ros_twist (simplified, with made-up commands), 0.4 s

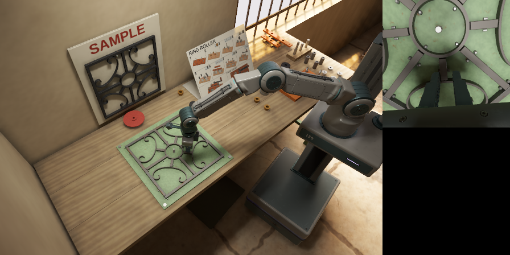R 544 -475 53, 1 -1 -100, -82 -57 0, 19. Base. Camera 1081 8 1134, -46 -40 -79, -66 75 0

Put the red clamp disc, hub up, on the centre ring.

twist: {linear: {x: -0.061, y: -0.011, z: 0.075}, angular: {x: 0.02, y: 0.01, z: 0.00}}
gripper: {position: 0.044}
cmd_vel: {linear: {x: 0.000, y: 0.000}, angular: {z: 0.000}}
